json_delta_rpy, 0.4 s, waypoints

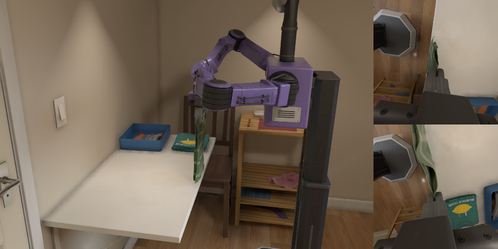R 404 -51 1089, 8 2 -100, 100 0 8, 3. L 405 123 1089, 7 2 -100, 100 -1 7, 3. Base. Camera 148 1510 1526, 21 -93 -31, -98 -22 0

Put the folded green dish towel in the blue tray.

{"right": {"position": {"x": 120.5, "y": 2.1, "z": -95.0}, "rotation": {"roll": -0.3, "pitch": 9.3, "yaw": 0.0}, "grip": 0.00}, "left": {"position": {"x": 120.6, "y": 2.1, "z": -94.7}, "rotation": {"roll": 0.0, "pitch": 8.8, "yaw": 0.3}, "grip": 0.02}}
